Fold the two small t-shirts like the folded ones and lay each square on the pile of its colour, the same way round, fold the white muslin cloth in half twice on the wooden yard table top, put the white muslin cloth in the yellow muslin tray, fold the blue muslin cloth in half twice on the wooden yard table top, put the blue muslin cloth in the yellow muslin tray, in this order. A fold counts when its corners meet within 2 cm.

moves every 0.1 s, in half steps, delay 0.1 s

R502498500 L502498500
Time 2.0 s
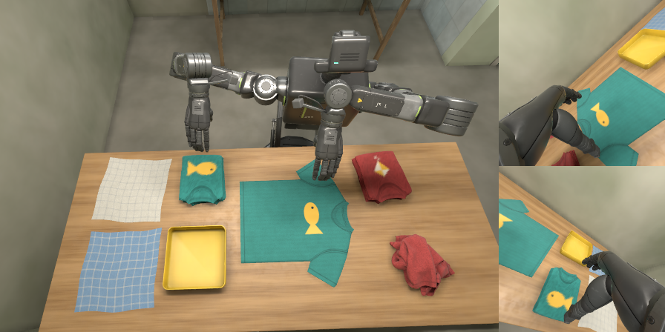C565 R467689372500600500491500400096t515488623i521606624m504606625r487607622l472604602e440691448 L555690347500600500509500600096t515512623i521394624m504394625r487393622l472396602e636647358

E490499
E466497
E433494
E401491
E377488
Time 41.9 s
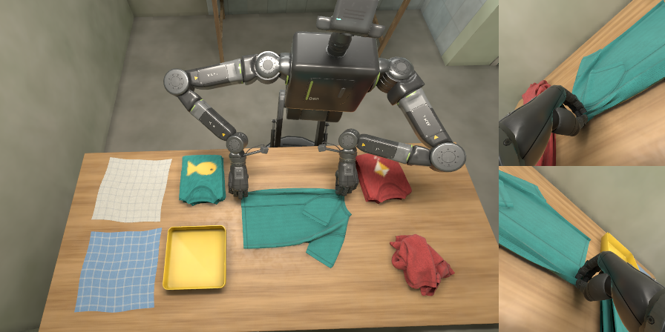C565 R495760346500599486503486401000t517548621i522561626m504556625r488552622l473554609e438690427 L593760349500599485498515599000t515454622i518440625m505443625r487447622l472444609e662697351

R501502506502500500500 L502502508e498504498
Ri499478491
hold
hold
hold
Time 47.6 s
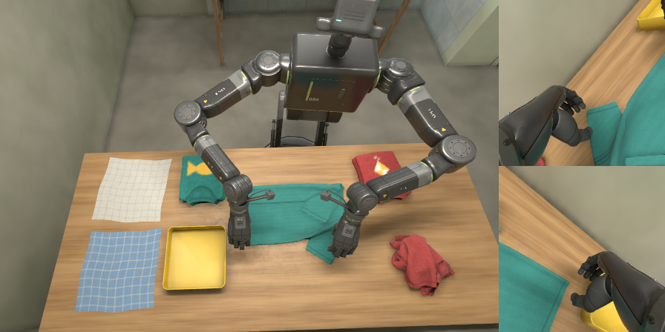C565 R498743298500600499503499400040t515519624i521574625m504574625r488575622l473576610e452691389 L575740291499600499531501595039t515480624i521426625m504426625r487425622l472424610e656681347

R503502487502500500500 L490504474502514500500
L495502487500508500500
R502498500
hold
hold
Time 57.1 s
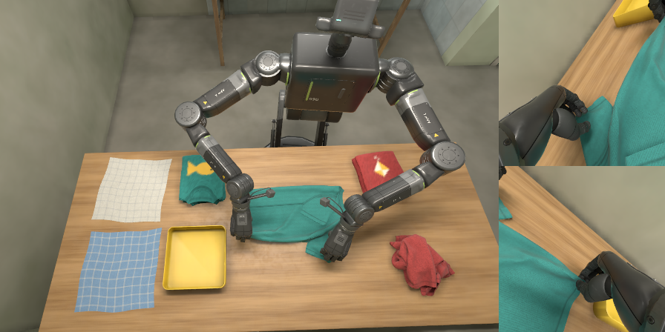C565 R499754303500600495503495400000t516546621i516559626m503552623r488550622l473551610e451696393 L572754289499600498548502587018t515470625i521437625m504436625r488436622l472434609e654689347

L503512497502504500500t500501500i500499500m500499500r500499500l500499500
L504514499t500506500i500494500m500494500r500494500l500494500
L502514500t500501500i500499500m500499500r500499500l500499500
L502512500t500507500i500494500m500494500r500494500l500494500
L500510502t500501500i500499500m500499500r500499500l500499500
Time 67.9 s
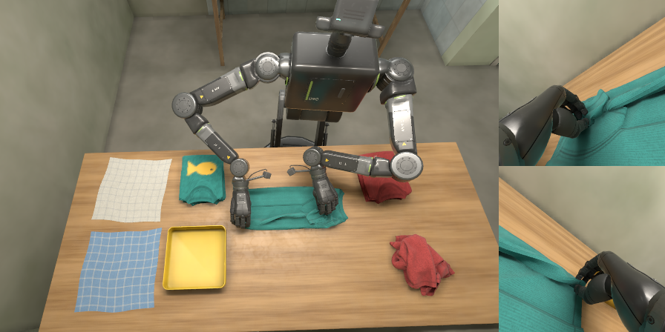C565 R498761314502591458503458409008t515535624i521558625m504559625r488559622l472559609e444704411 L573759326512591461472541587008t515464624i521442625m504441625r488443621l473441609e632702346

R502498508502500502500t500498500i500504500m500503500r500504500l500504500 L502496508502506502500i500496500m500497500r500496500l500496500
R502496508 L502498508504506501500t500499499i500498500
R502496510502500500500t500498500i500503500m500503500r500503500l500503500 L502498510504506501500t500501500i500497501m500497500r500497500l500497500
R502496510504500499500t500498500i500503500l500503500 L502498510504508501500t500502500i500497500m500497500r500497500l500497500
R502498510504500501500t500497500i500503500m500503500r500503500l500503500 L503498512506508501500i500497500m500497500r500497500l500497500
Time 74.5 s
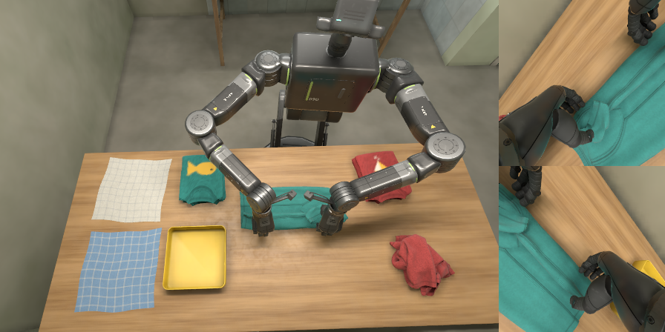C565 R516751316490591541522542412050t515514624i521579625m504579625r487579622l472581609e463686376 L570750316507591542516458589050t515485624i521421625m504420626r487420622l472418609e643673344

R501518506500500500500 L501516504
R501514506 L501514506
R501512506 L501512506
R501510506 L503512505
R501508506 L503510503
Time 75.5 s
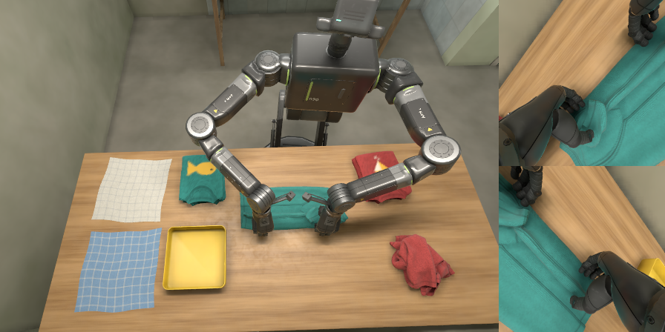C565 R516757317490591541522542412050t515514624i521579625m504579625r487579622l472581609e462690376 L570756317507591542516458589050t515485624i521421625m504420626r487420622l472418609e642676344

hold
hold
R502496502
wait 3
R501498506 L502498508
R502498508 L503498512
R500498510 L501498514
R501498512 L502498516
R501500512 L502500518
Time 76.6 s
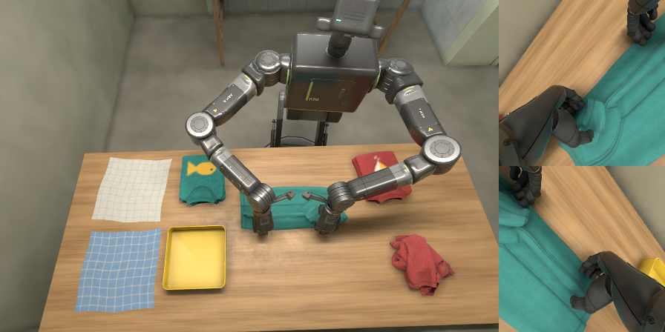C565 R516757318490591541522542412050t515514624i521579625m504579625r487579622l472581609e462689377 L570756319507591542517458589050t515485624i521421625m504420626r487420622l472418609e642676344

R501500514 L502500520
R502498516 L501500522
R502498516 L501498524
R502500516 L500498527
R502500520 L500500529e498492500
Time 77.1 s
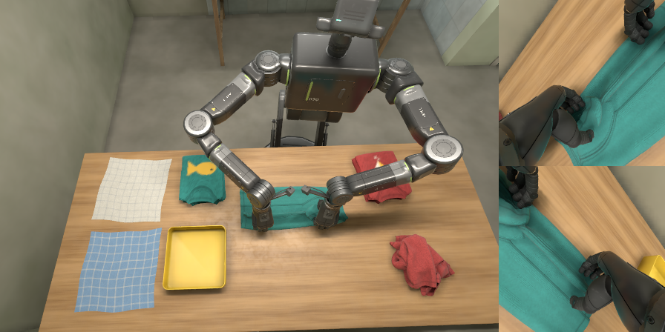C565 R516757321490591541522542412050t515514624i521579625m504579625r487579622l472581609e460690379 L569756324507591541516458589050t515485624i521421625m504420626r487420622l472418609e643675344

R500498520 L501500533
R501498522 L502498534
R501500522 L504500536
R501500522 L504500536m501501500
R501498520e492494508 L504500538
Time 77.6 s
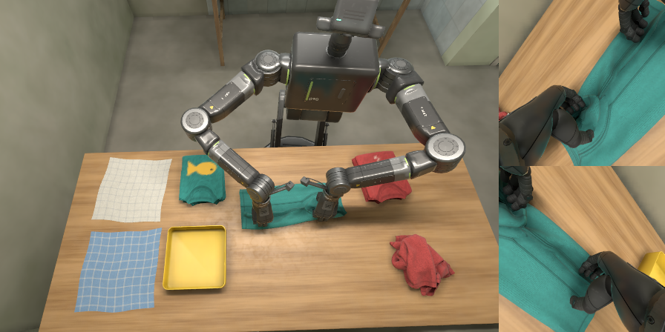C565 R516758327490591541522542412050t515514624i521579625m504579625r487579622l472581609e458690381 L569756332507591541516458589050t515485624i521421625m504420626r487420622l472418609e644674344

R500498520e492492508 L504500538
R500498520 L504500536
R500498520 L504498534
R502498520 L504500534
R502498518 L503500532m499501499
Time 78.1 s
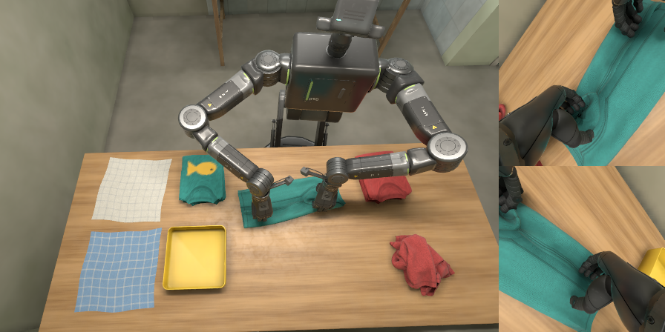C565 R515758332490591541522542412050t515514624i521579625m504579625r487579622l472581609e455689384 L570757341507591541517458589049t515486624i521421625m505421626r487420622l472418609e645674345

R502498516 L504500528
R499498515 L504500526
R501498514 L503500522m500499500e498494500
R501498512 L503500522
R502498510 L502498518m500499501
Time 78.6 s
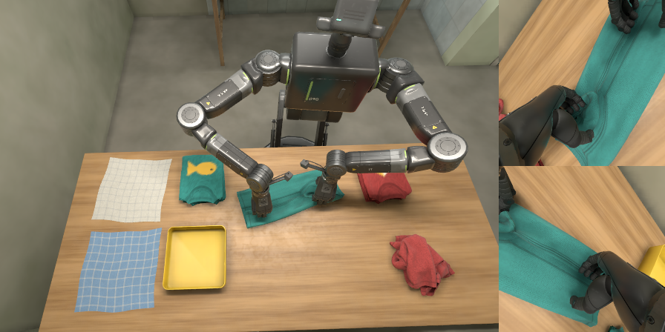C565 R515758336490591541522542412050t515514624i521579625m504579625r487579622l472581609e454689386 L571757348507591541516458589049t515486624i521421625m504422625r487420622l472418609e646673345

R502500510 L504500518
R502498510 L503498514
R502498508 L503500514
R501498506
hold
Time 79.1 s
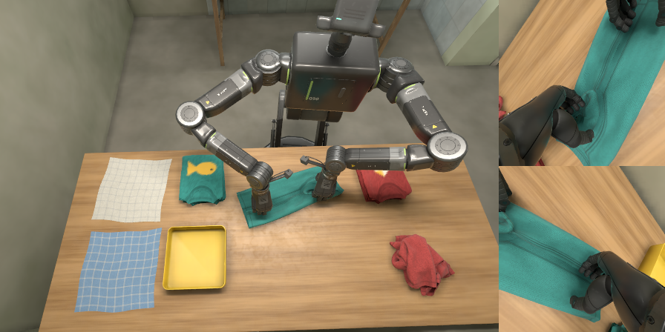C565 R515758338490591541522542412050t515514624i521579625m504579625r487579622l472581609e453689387 L571757352507591541516458589050t515486624i521421625m504420625r487420622l472418609e645673345

Lm501501500
hold
hold
R502488502498500500500t500501500 L502490502498504500500r500501500l500501500
R502478500494500499500r500499500l500498500 L502480502496508501500t500499500m500501500r500503500l500502500
R500470500491500498500t501505500i500498500m500499500r500494500l500494500 L500474502492510502500t500494500i500503500m499502500r500506500l500506500
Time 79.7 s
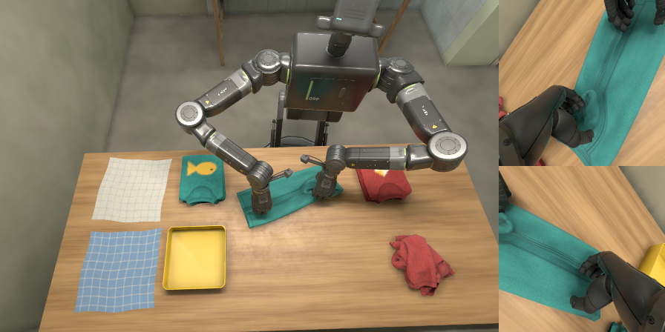C565 R515757338490591540522541412049t515515624i521579625m504579625r487579622l472581609e453688387 L571756352508591541518459589049t515486624i521421625m505421625r487421622l472419609e645673345

R500470502493500497500t500502500m500498500r500498500l500499500 L500474502492512502500t500498500i500502500r500501500l500501500
R498470500491500498500t500505500i500497500r500496500l500496500 L502474502492514502500t500495500i500503500m500502500r500504500l500505500
R498470500491500498500t499500500m500498500r500501500l500501500 L502474500490516502500t500501500i499500500m500501500r500499500l501500500
R498474502491500498500t500503500m500499500 L502478500491518504500t499500500i500501500m500501500l501499500
R497480503489500498500t500499500i500499500m500498500r500501500l500501500 L502484500491520504500t500501500r500500499l500499500
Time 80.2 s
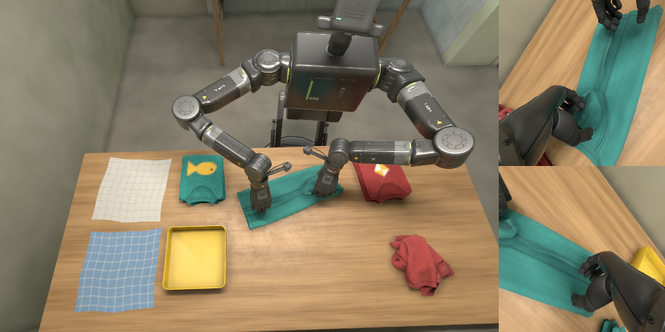C565 R514750337492594533522534409043t515519624i521576625m504577625r487575622l472577609e450686391 L571750351511594532530466589043t515482624i521424625m504424625r487425622l472423609e647668346

R493482504487498497500 L504486499489524505500t500495500i500503500m500501500r500501500e513486505
R488480503487496497500t501500500i500498500m500498500r500499500l500499500 L505486497487528505500t500498500i500502500m500502500r500502500e516488507
R486480503487494497500t500505500m500499500 L505486497487530507500t500496500i500502500l500501500e526488508
R484480504487494497500t500502500m500499500r500498500l500498500 L505486497488530509500t501490498i500505499m500504499r500502500l500503500
R478484503487492497500t500505499i500498500m500498500 L509488496488532509500t500499500i500501500m500501500
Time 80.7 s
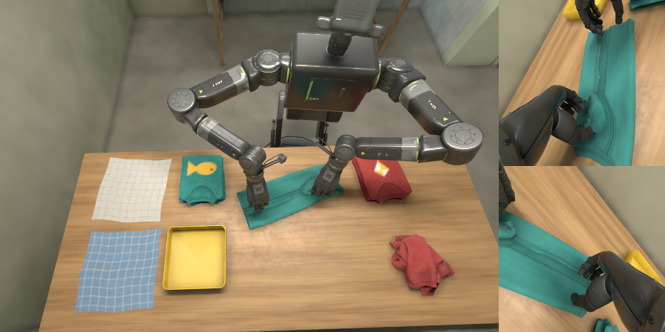C565 R511745337494597522526523406038t515521624i521574625m504574625r487575622l472577609e446685397 L572747350512597519552477582037t515478624i521426625m504426625r487426621l472423609e651665347

R476486503487490495500t500499500i500499500r500498500 L509490494490534508500t500495499i500503500m500502500r500502500
R472486502487490495500t500499500 L510490492490532508500t499504501i500500501l500501500
R470486503487488495500t500499500l500499500 L510490492490532510500t500498500i500501500r500502500l500502500
R468490503489486496500 L511492493492532510500t500502501i500501500m500502500
R468492503491486496500 L513494493494530510500
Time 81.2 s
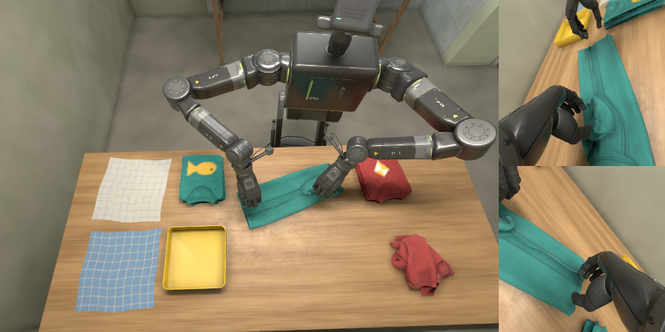C565 R504742337496600509536510407036t515522624i521573625m504573625r487573622l472575609e441684409 L574745347508599507576490564031t515475624i521429625m504428625r487429621l472427609e661665351

R469492501493488495500 L512494491495526507500
R471494500493488497500t500499500r500499500 L510496492495524507500t500499500r500501500
R473496500495488497500t500504500i500498500m500499500 L508496492497522507500t500500499
R476496501495490497500t500500501i500499500 L510498492499518504500e514488509
R478496501496492499500t500503500i500498500 L509498494499516504500t500501500e506484509
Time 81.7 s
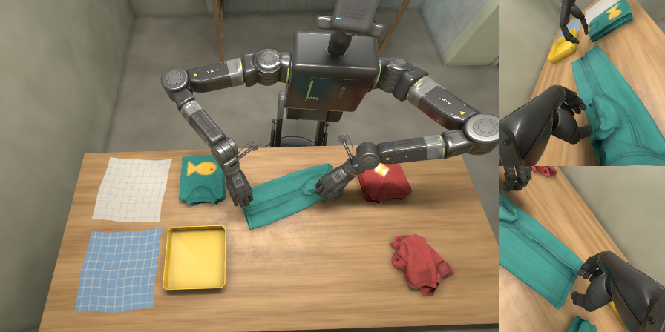C565 R496741337499600503547503412034t515523624i521572625m504572625r488572622l472575609e439683419 L576744345502600502589497545030t515475624i521430625m504430625r488430621l472428609e669665354

R480498500496492499500t500498500i500501500 L507498496498514502500e508486506
R484496502498492498500 L507498496498512502500
R488498501498494498500i500501500 L507498496498510502500
R494496499 L505498497498508502500
hold
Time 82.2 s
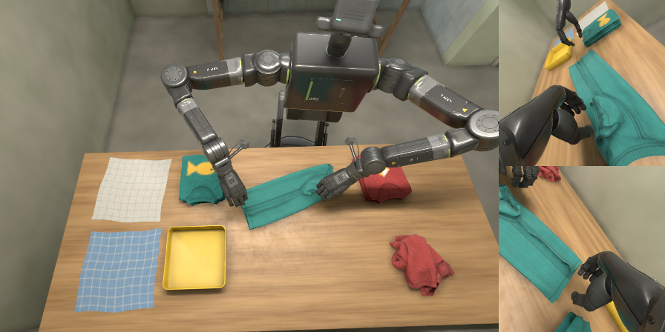C565 R491741337500600500552499415035t515522624i521572625m504572625r488572622l472575609e438683423 L577744343500600500594500534031t515476624i521430625m504430625r488430621l472428609e671662356

R500498502
L500498502
Lt500499500
L501502506498502500500i500501500m500501500
L502506510498504498500
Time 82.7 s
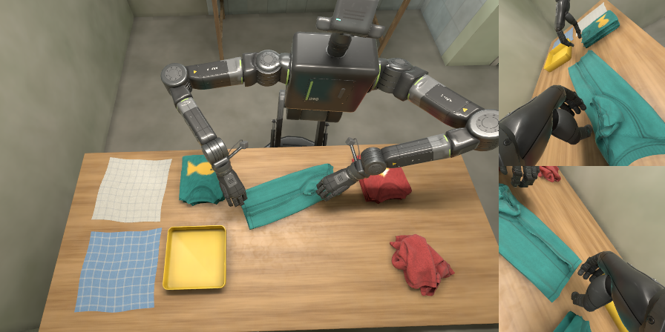C565 R491741337500600500552500415035t515522624i521572625m504572625r488572622l472575609e438683423 L577744343500600500594500533031t515476624i521430625m504430625r488430621l472428609e671662356

L501508512495506497500
L499508515493510497500l500501500
L498512519491512498500
L501516520491512498500r500501500
L501520522489512498500t500499500m500501500
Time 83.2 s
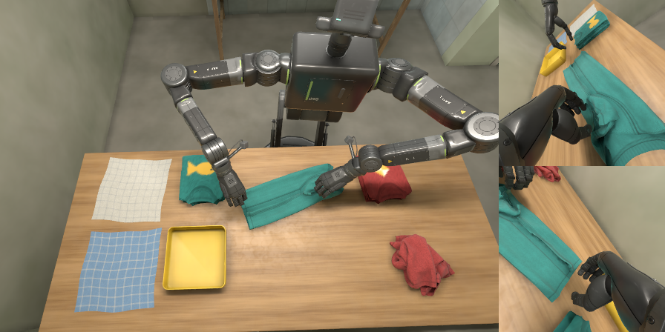C565 R491741337500600500552500415035t515522624i521572625m504572625r488572622l472575609e438683423 L576747347502600494597500525030t515476624i521431625m504431625r488430621l472428609e670664355

L501520520489512498500
L500520516492510500500
L499520513494508499500
L501520506
L501518504
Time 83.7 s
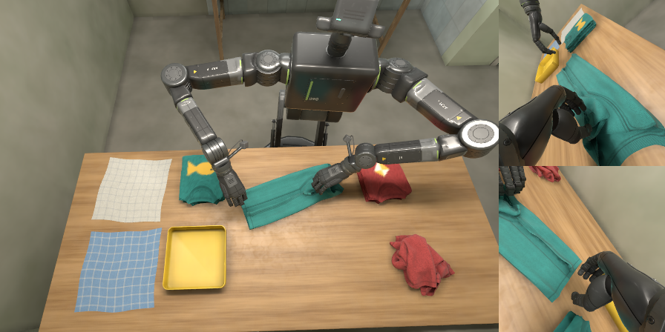C565 R491741337500600500552500415035t515522624i521572625m504572625r488572622l472575609e438683423 L576753350502599487599500517028t515475624i521431625m504432625r488431621l472428609e670670354

L502516502
L502514502
L502512500
L502510502
L502508502
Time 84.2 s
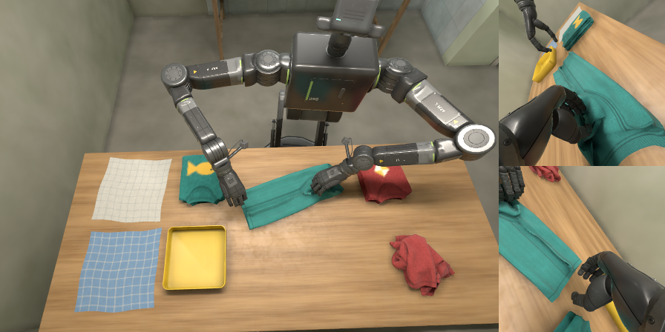C565 R491741337500600500552500415035t515522624i521572625m504572625r488572622l472575609e438683423 L576757350502599487599500517028t515475624i521431625m504432625r488431621l472428609e670675353

L502506500
hold
L502502502
hold
L502500502
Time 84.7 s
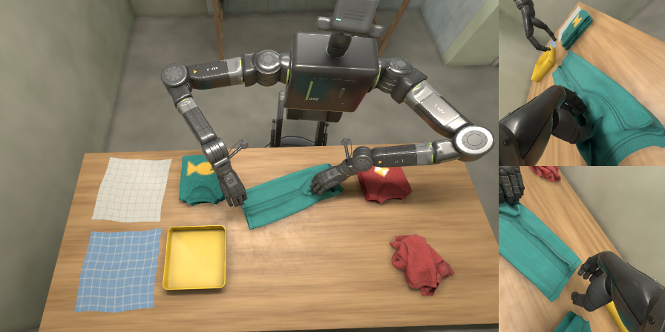C565 R491741337500600500552500415035t515522624i521572625m504572625r488572622l472575609e438683423 L576758350502599487599500517028t515475624i521431625m504432625r488431621l472428609e669676353

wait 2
Lt500498500i500502500m500502500r500502500l501502500
Lt500495499m500501500r500505500l501506500
Lt501482495i500509498m500504499r500505500
Lt503471489i500515495m500508497r500504500l500505500
Lt503472488i500516495m500509497r500503500l500503500
Lt502482492i499511497m500507498r500503500l500503500
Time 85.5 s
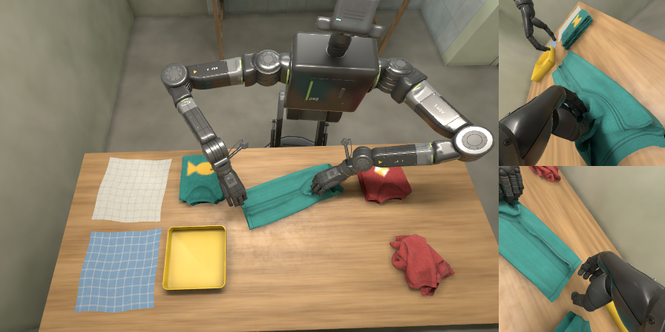C565 R491741337500600500552500415035t515522624i521572625m504572625r488572622l472575609e438683423 L576759350502599487599500517004t516458620i521440623m504436624r488436621l473434609e670676353

Lt502485493i499512496m500505499r500503500l500503500
Lt502485493i499514495m500505499r500504500l500504500
Lt503484492i499515495m501505499r500504500l500504500
Lt503484492i499516494
Lt503483491i499517494m500503499r500503500l500503500
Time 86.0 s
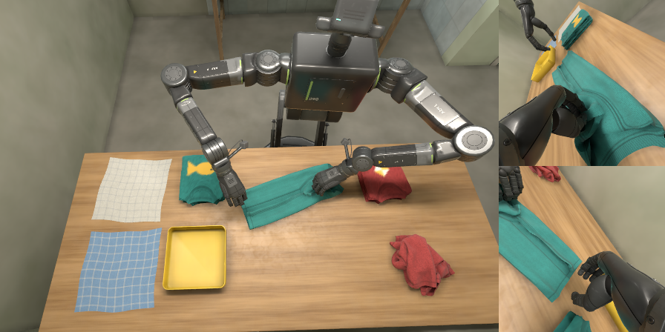C565 R491741337500600500552500415035t515522624i521572625m504572625r488572622l472575609e438683423 L576759350502599487599500517000t516452619i521440624m504445622r488442621l473440609e670676353

Li500518493m500504499
Lt503483491r500502500
Lt503482491i499519493r500502500l500501500
Lm500502500l500502500
Li499520493m500502500r500502500
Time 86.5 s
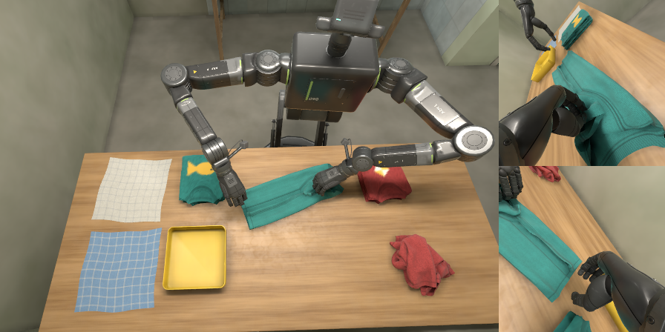C565 R491741337500600500552500415035t515522624i521572625m504572625r488572622l472575609e438683423 L576759350502599487599500517000t516450619i521439625m504448621r488445621l472443609e670676353

Lt504482490i500521492m500503499l500502500
Li499522492m500503499r500502500
Lt503481490l500501500
Ll500501500
Lt504480489i500522491m500503499r500501500l500501500
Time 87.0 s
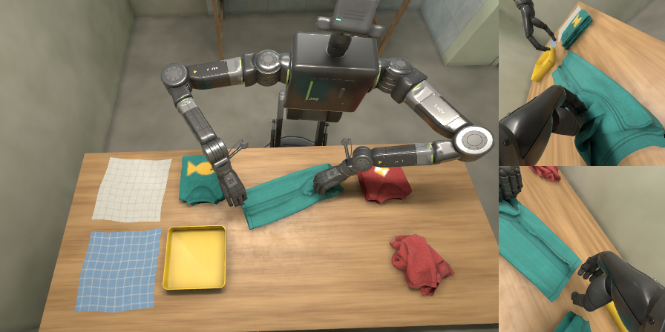C565 R491741337500600500552500415035t515522624i521572625m504572625r488572622l472575609e438683423 L576759350502599487599500517000t515450619i520439626m504450622r488448622l472445610e670676353

Li500523491r500501500l500502500
Lt503480489
Lm501503499r500501500
Lt503481489i495522491r500501500
hold
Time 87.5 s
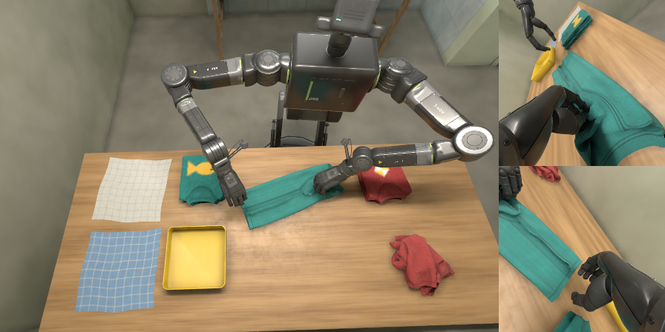C565 R491741337500600500552500415035t515522624i521572625m504572625r488572622l472575609e438683423 L576759350502599487599500517000t516448619i525440626m504450622r488449622l472447610e670676353

L502494502t503481489m500504498r500501500l500501500
L502490500498500500500r500501500
L502484500496498499500i492518492
L502480500496498499500e498486500
L502474500494498499500e496480501
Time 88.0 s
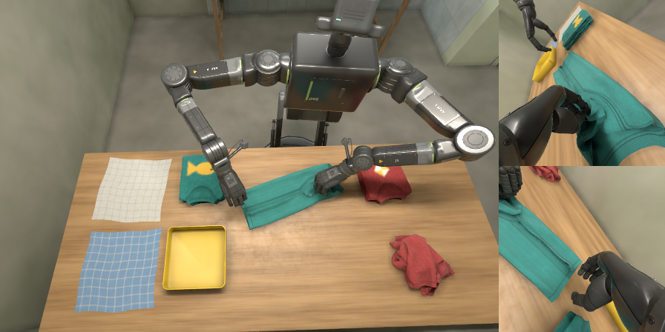C565 R491741337500600500552500415035t515522624i521572625m504572625r488572622l472575609e438683423 L576757350503599485599500517000t515446619i527444625m504450623r488450622l472448610e670676353

L502470500491498498500i495519492
L500466500491498498500i495520491
L500466500492498500500
L502472500494498499500i493518492m501505498
L503476497494498499500
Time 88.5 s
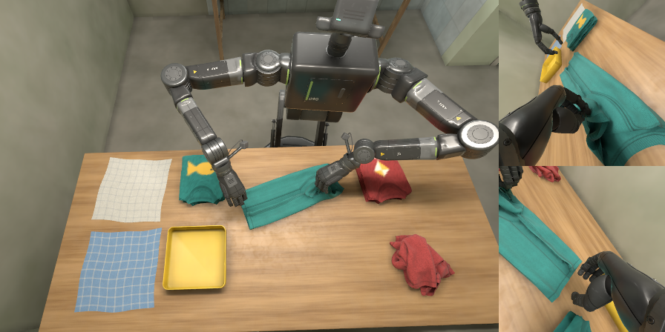C565 R491741337500600500552500415035t515522624i521572625m504572625r488572622l472575609e438683423 L576749350504598479598500519000t515445618i528446625m504450623r488450622l472448610e670671354

L502480498496498499500r500501500
L502486500498500498500t502490494i494507496
L502492502498500498500
Li496506497
Lt504492495i498509495
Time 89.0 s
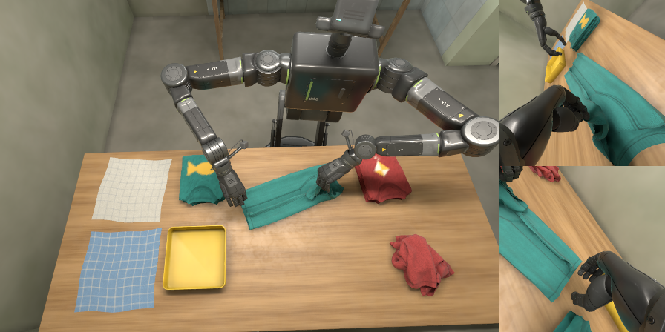C565 R491741337500600500552500415035t515522624i521572625m504572625r488572622l472575609e438683423 L576745349505597475598500520000t514438615i521453622m504450623r488451622l472448610e670668354

hold
hold
hold
hold
L503496495
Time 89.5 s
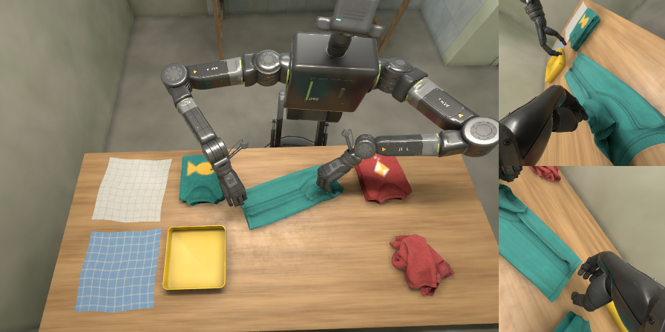C565 R491741337500600500552500415035t515522624i521572625m504572625r488572622l472575609e438683423 L576745349506597475598500520000t512438614i519454621m503449624r488451622l472448610e670668354

L502494489502500502500r500498500
L503494485504500501500l500499500
L504492483504500501500
L505488478504500501500t506495497i501507497
L504486474504498501500t504503503i502502499m501503499
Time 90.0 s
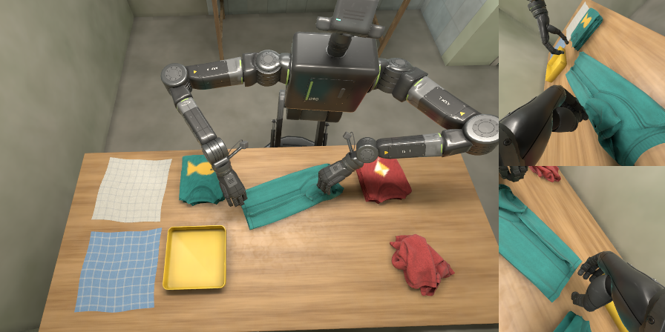C565 R491741337500600500552500415035t515522624i521572625m504572625r488572622l472575609e438683423 L576744346505597478598500520000t512438614i519454621m503449624r488449622l472448609e670666355

L506482470504498501500t502510507i502498500m501500500
L505478468507498503500t500518510i501493501m500497501
L505476468t499520510i501493501e494464508
L505474468504498501500
L506472470502496502500t498520508
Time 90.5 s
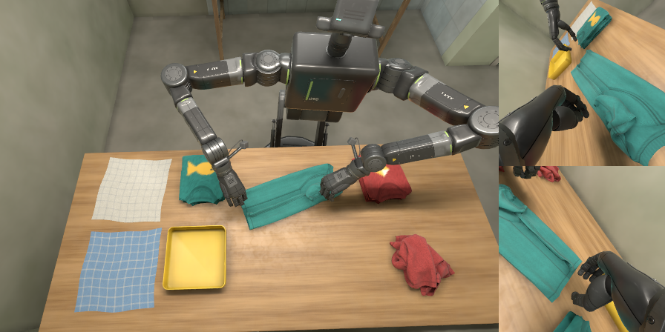C565 R491741337500600500552500415035t515522624i521572625m504572625r488572622l472575609e438683423 L577739337504598482598500522000t514438617i523450621m503448624r488449622l472448610e670659356

R502498502 L504474472
L505476476500496500500i501496502
L504478483500494500500t497520507i502496503m500498501
L503478487500494500500
L504480489500496500500t496519506i502496502m499498501
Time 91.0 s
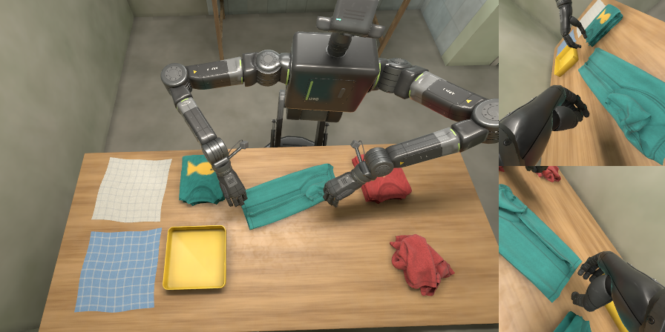C565 R491741337500600500552500415035t515522624i521572625m504572625r488572622l472575609e438683423 L578733331504599484597500526000t515439617i524449623m503449624r488449622l472448610e669654358

L502484491500496500500
L503490495500496500500
Lm500497501
Li502497502
Lt496515505i502497501m499497501
Lt495522507i502490504m500500498r500501499
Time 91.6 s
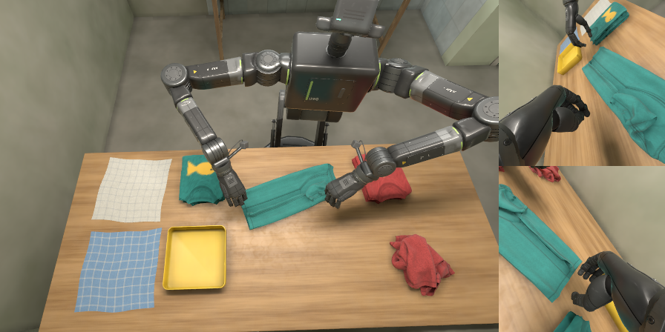C565 R491741337500600500552500415035t515522624i521572625m504572625r488572622l472575609e438683423 L578730329505599484596500528000t514443618i525449623m503450624r488449622l472448610e669652359

Lt494531508i501473505m501508485r502509490l503503497
Lt492550505i497458502m503510467r503517470l509515483
Lt493549498i496460498m499504458r502511454l509517464
Lt502536495m500498471r500500458l503508458
Lt505521496i498486496m501497485r500493478l499498469
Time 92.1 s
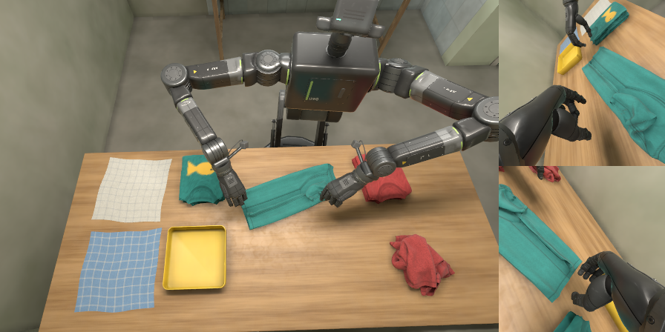C565 R491741337500600500552500415035t515522624i521572625m504572625r488572622l472575609e438683423 L578730329505599484596500528045t507493626i525406628m504459590r490466590l480463591e669652359

Lt504509498i496493497r500496493l498496487
Lt502503500i496496498m501500497r500499498l500499496
Lt502498501i495500500l500500499
L501502506504502501500i497502501
L500504508507504503500t501496501i497504501
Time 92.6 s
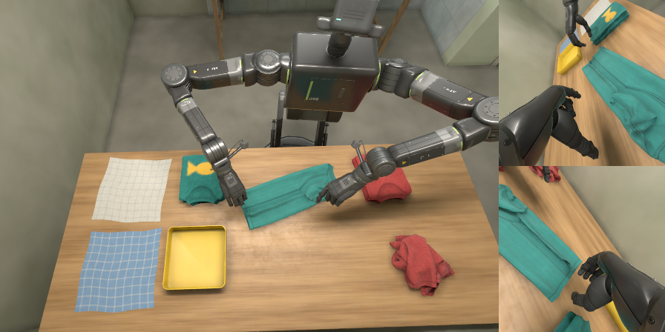C565 R491741337500600500552500415035t515522624i521572625m504572625r488572622l472575609e438683423 L578730329505599484596500528073t512513623i519394624m505456575r490460566l479461560e669652359

L500504510509504504500t501497501
L500506510509504504500i499501500
L500506510509504502500t501498501i499499500
L500506510509504502500t501491502i499504501m501501499r500500499l500500499
L499508513511504504500t501497500i499500499r500499500
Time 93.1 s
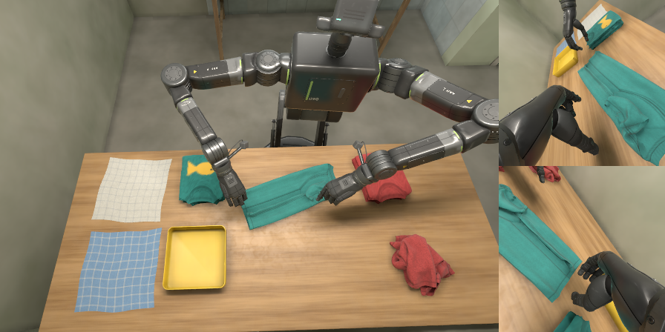C565 R491741337500600500552500415035t515522624i521572625m504572625r488572622l472575609e438683423 L577732332502600491597500525065t514509624i516401626m505456575r490460566l479461560e670654358

L499508513511504504500t501497500i500502500
L501508512511504504500i500500499
L501510512511504504500t500496499i500501498
L499512513511504502500t500496500i500502499r500501500
L499512515511504502500t500492502i500506501m500500498r500500498l501499499
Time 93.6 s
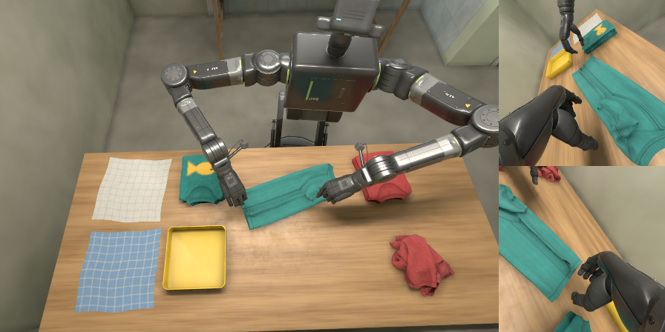C565 R491741337500600500552500415035t515522624i521572625m504572625r488572622l472575609e438683423 L576735335500600501598500521056t515502625i515406627m506457574r490459566l478461559e671659357

L499512515511504504500t500499499i500497499m500500501r500501500l501500500
L501512512511504504500t500495499i500502499
L499514513513504503500t500496498i500504498r500500501l500500501
L499516515513506501500t500491499i500509499
L499516513511504502500t500496500i500504500e497516495
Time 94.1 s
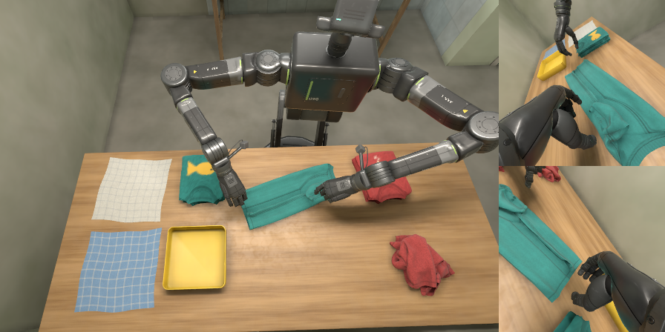C565 R491741337500600500552500415035t515522624i521572625m504572625r488572622l472575609e438683423 L576739339498599512598500518046t515495625i515411626m506457575r490460566l479461559e671665356

L501516512509504502500t500495500i500505500
L501518512509504502500i500504500
L500516510509504502500t500489499i501512499m500500498r500500498l500500498
L500516508509502502500t500499500i500502500m500499500r499500500l501500500
L500516508506502501500t500497500i500504500r500500501l500500501
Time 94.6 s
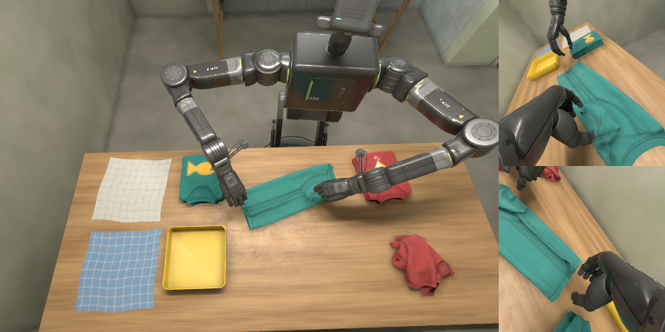C565 R491741337500600500552500415035t515522624i521572625m504572625r488572622l472575609e438683423 L575743342497598521599500514032t515486624i515421625m506457574r490460566l479461559e671671354

L499518506504502501500t500497500i500505500m499500500r500500501l500500501
L501518506504502501500t501487498i501514498m500500497r500500497l500500498
L501516506t500498500i500501500m500501500r500500499l501500500
L503516503t500495500i500504500m500500499r500500499l500500499
L502516502t499504501i499495501m500500502r500500502l500500501
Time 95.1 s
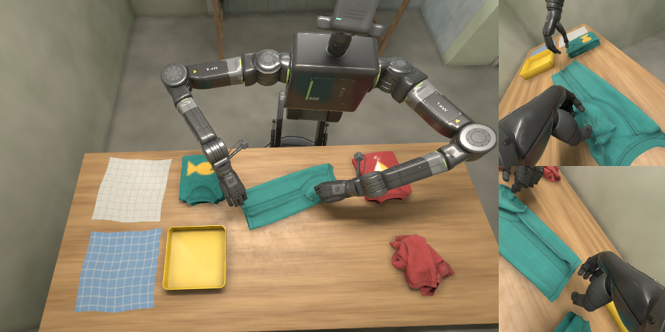C565 R491741337500600500552500415035t515522624i521572625m504572625r488572622l472575609e438683423 L575748343497597525599500512017t516476623i516432624m506457572r490460564l479461558e670675354

L502516502t499501500i499499500r500500501
L502514502t499502500i499497500
L503514503
L502514502e495502497
L502514502
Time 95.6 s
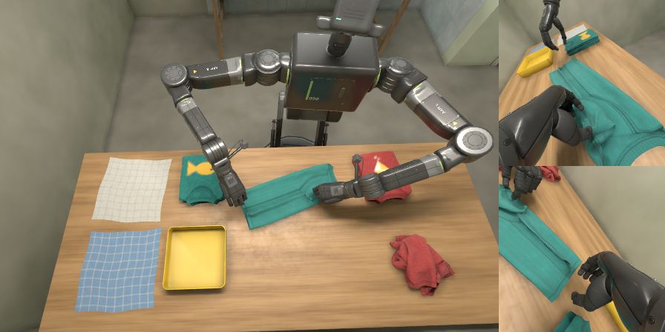C565 R491741337500600500552500415035t515522624i521572625m504572625r488572622l472575609e438683423 L575753344497597525599500512022t515479624i515427625m506457574r490460566l479461559e670678353

L500510502t501495500i501504500m500500499r500500499
L500510502t500500501i500499500m500499500r500500501
L502510502t500495500i500505500m500500499r500500499
L502512502t500499500i500501500m500500501r500500501
L502512502t500501500i499500500
